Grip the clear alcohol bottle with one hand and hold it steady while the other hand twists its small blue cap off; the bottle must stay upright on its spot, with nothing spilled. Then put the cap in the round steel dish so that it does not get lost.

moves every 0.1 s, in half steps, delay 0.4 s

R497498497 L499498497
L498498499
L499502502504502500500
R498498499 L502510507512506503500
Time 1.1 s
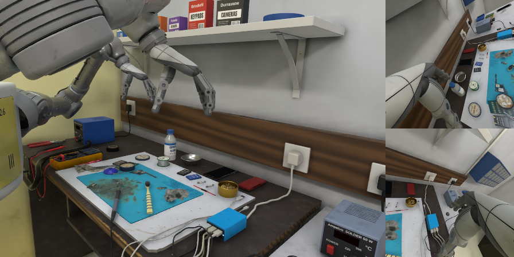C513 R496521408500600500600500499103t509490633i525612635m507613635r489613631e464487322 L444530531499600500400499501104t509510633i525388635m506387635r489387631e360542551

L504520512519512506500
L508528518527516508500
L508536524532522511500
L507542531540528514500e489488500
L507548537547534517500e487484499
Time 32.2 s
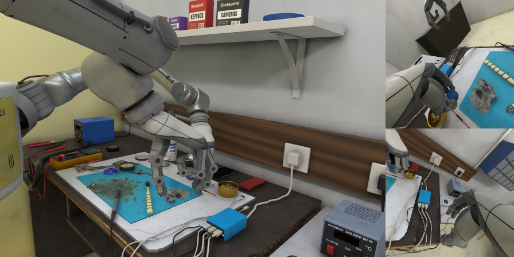C513 R498551365500600500596500529050t513518634i526584635m507584636r489543572e437474282 L507576457501600499455502589022t515469634i526431636m507431635r489437631e432486523

L484502580498440499500t501483495e431564565
L485502593501432498500t501483495e427578566
L484500599501428496500t501483495e433568551
L484498601501426496500t501483495e443548535
L485498597501426498500t501483495e463524518
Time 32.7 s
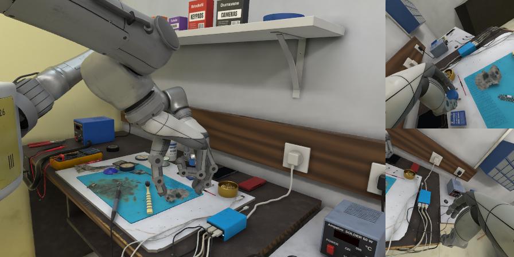C513 R498551365500600501596499529050t513518634i526584635m507584636r489543572e437474282 L504576478501600498416502554022t515469634i526431636m507431635r489437631e413487535

L487500592501426498500t502484495
L493502583503428499500t502484495
L498508577502432501500t502484495
L505512564502440501500t502483495
L512516552503452499500t502483495i498512496
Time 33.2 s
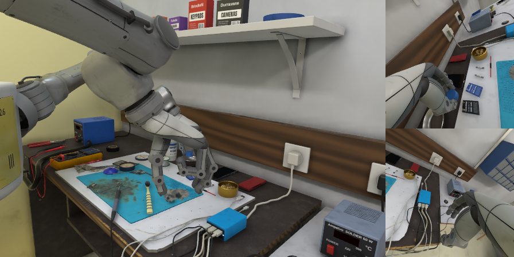C513 R498551365500600500596499529050t513518634i526584635m507584636r489543572e437474282 L500576504504600500400504492022t515469634i526431636m507430635r489437631e398498544

L517518539503462499500t502483495
L517514522502472501500t502483495
L511508511502482501500t502485497i498511497
L504502501t501487497i498510497m499505499
Lt501487497i498509497m499504499
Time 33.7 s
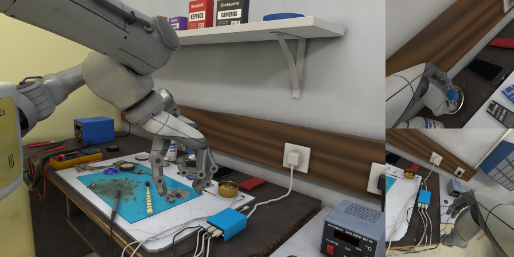C513 R498551365500600500596500529050t513518634i526584635m507584636r489543572e437474282 L501580522504600502418505442022t515468634i525431636m507430635r489437631e403499543

Lt501488497
Lt501489498i499508498m500503499
hold
Lt501490497i499507498
Lt501491498i499507498
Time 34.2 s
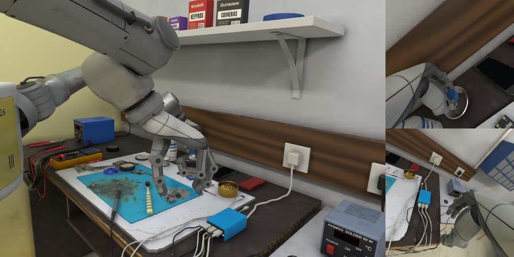C513 R498551365500600500596499529050t513518634i526584635m507584636r489543572e437474282 L503581524504600503425505434022t515469634i525431636m506431636r489437631e406499542

L499496497t501492498i499506498m500502499
Lt501491498
Lt501491498
L499498497t501490497i499507498m500503499
Lt501489497i499508498
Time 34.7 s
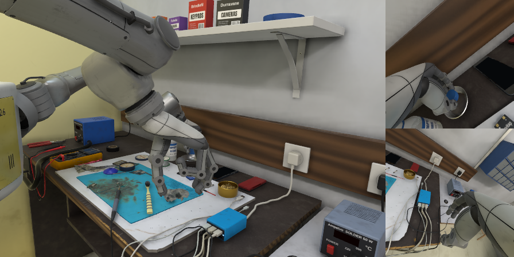C513 R498551365500600500596500529050t513518634i526584635m507584636r489543572e437474282 L503582524504600503425505434023t515470634i525431636m506431636r489437631e406499542

L497508501t501488497
L499518504t501487497i499509498m500504499
L498528506t501487497
L498534506t501487497
L499532504t501488497i499509497
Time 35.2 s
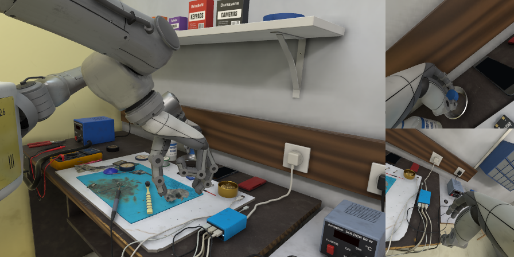C513 R498551365500600500596500529050t513518634i526584635m507584636r489543572e437474282 L503583524504600503425505434022t515469634i525431636m506431635r489437631e407499542

L500528500t501489497
L498520499t500490498i499508498m500503499
L498514499t500490498
L498506499t500490498
Lt500490498i499507498
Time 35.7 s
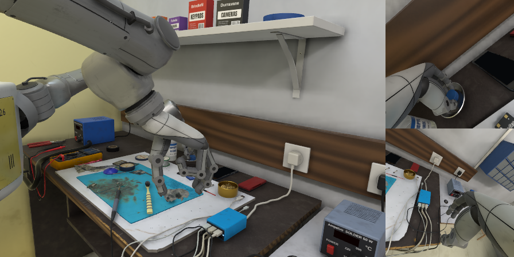C513 R498551365500600500596500529050t513518634i526584635m507584636r489543572e437474282 L503591526504600503425505434022t515469634i525431636m506431636r489437631e409502542

Lt500491498
Lt500492498i499506498m500502499
Lt500494498i499505498
L499496497500498500500t500497500i500502500m500501500
Lt500499500i500500501m500499500
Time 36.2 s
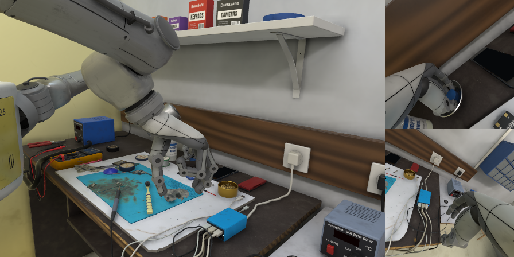C513 R498551365500600500596500529050t513518634i526584635m507584636r489543572e437474282 L503593526504600503425505434023t515470634i525431636m506431636r489437631e410503542

Lt500501500i500499500r500499500
L498498499m500499500r500498500
Lt500501500i500499499m500499500
L498496499t500502500i500497500m500497500r500497500
L496480499t499506500i500492500m500492500r500492500
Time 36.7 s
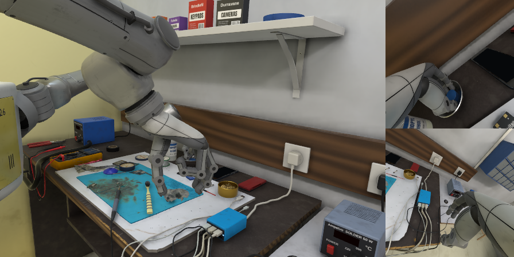C513 R498551365500600500596500529050t513518634i526584635m507584636r489543572e437474282 L503593526504600503426505433025t515471635i525430637m506430636r489437631e410503542

L495458496t499507500m500491500r500490500
L489432489t499504500i500496500m500494500r500490500
L480414479t500500499m500499500
L458412460t500498500r500497500
L436422438m500502500
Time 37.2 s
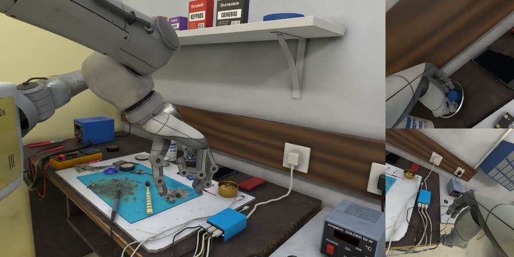C513 R498551366500600500596500529050t513518634i526584635m507584636r489543572e437474282 L503587525504600503426505433039t514477634i525422636m506422636r489427631e408502542

L427434428
L430444432
L439456442
L451464450
L469476464501502503500e501476492
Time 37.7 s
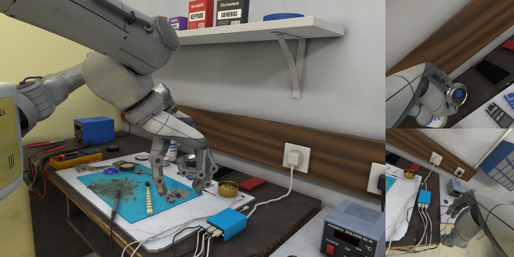C513 R498551365500600500596500529050t513518634i526584635m507584636r489543572e437474282 L490568513505600503426506433037t514476634i525422636m506423636r489423631e397498544

L482484480e501460486
L489488489e500456483
L490490492e501464486
L493490495e503472488
hold
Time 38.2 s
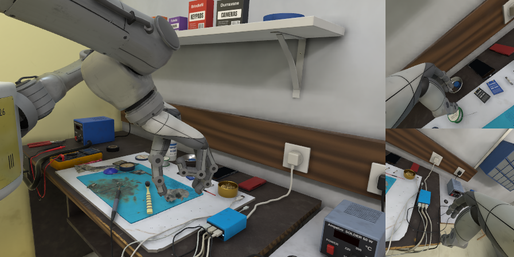C513 R498551365500600500596500529050t513518634i526584635m507584636r489543572e437474283 L481561504504600504425506434037t514476634i525422636m506423636r489423631e394493543

hold
hold
hold
L496498499
hold
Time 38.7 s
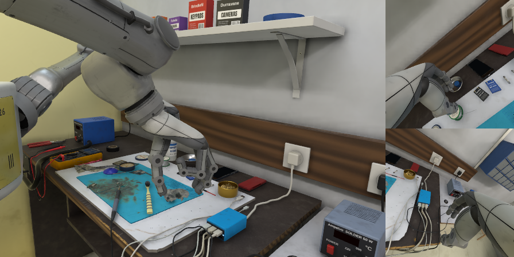C513 R498551365500600500596500529050t513518634i526584635m507584636r489543572e437474283 L480560503503600504425505434037t514476634i525422636m506423636r489423631e393488541

hold
hold
L499498497500498500500
hold
L498498499500500500500
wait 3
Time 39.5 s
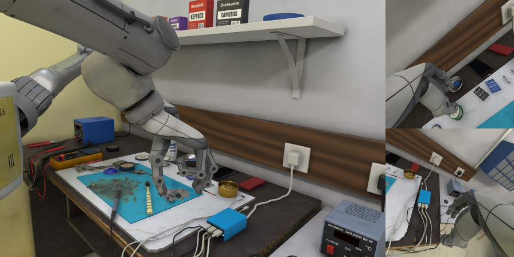C513 R498551365500600500596500529050t513518634i526584635m507584636r489543572e437474282 L480560503503600504425505434037t514476634i525422636m506423636r489423631e393488541

hold
hold
hold
hold
hold
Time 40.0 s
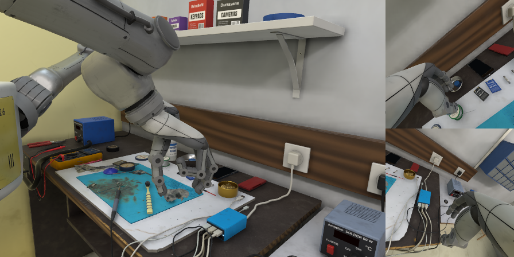C513 R498551365500600500596500529050t513518634i526584635m507584636r489543572e437474282 L480560503503600503425505434037t514476634i525422636m506423636r489423631e393488541

hold
hold
hold
hold
hold
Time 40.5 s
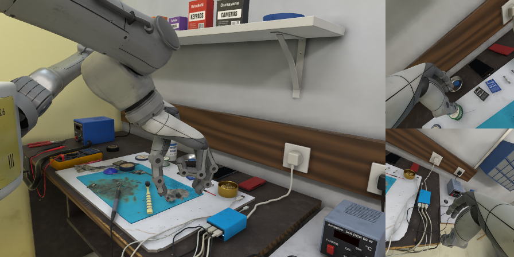C513 R498551365500600500596500529050t513518634i526584635m507584636r489543572e437474282 L480560503503600503425505434037t514476634i525422636m506423636r489423631e393488541

done
